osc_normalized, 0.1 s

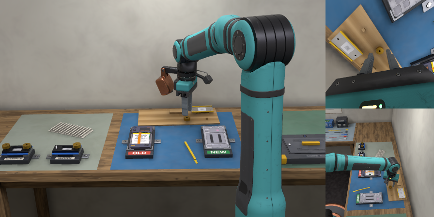R 619 -117 50, 0 0 -100, -67 74 0, 36. Camera -651 640 696, 81 -42 -40, -47 -88 -2

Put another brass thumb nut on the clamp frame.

[0.001, -0.006, -0.020, 0.000, 0.000, 0.000, 0.34]
